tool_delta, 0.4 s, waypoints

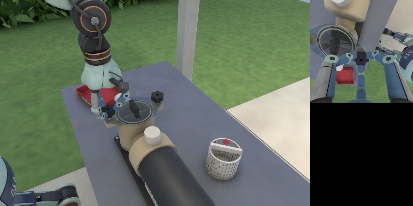R -134 396 464, -1 100 0, -97 -1 -23, 25, tips 0 -20 145, 18 10 145, -19 11 145. Base. Camera 1248, -1 63 78, 100 2 0

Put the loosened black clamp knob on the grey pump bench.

R500501493500499500485t500528483i464483473m535479472 B500500500
